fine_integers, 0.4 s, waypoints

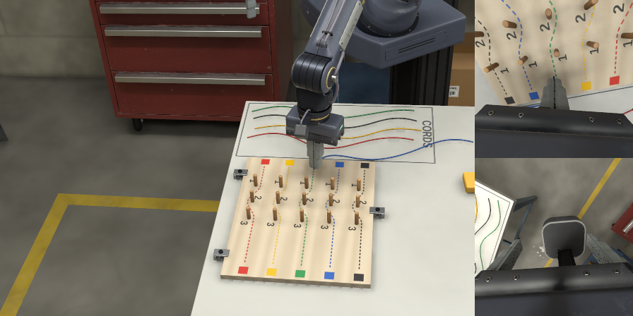R 439 78 1057, 0 0 -100, 0 -100 0, 110. L 487 539 905, 0 -1 -100, 63 -78 1, 1. Camera 1081 1672 1973, -27 -73 -63, -91 41 -8
43864,7790,105653,31401,20,-29,11000,48705,53865,90462,29542,10475,4,66

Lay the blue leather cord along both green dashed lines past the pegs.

43877,7794,105643,31409,19,-17,11000,51596,59342,88659,28219,13763,3,0
